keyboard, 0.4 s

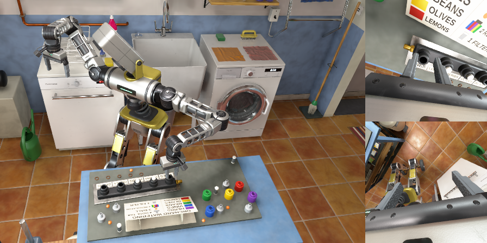R -565 897 1382, 0 100 0, -90 0 44, 110. L 41 1183 982, 0 100 0, -92 0 -40, 35. Base. Camera 1316, 5 65 76, 100 -8 0

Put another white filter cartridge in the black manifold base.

L> d94 f8 s4 q3
